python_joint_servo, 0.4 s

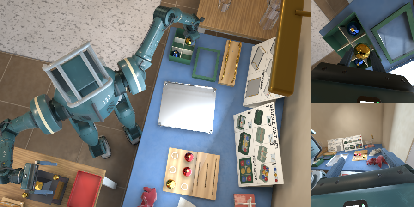R joints -29 41 52 128 -47 72 -58, 310 -300 406, 48 88 -7, 88 -48 6, 110. L joints 60 132 -137 75 -31 39 -2, -166 674 128, -1 2 -100, 100 7 -1, 51. Torso joints 456. Base. Camera 623 62 1802, -29 14 -95, 44 90 0
right.servo_j([-0.507, 0.723, 0.912, 2.231, -0.813, 1.252, -1.010])
right.gripper.move(0.110)
left.servo_j([1.053, 2.306, -2.393, 1.307, -0.543, 0.672, -0.041])
left.gripper.move(0.051)
torso.move(0.456)
base.move(0.000, 0.000, 0.000)

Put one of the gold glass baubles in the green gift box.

right.servo_j([-0.507, 0.723, 0.912, 2.229, -0.813, 1.253, -1.011])
left.servo_j([1.168, 2.254, -2.491, 1.233, -0.537, 0.672, -0.050])
left.gripper.move(0.048)
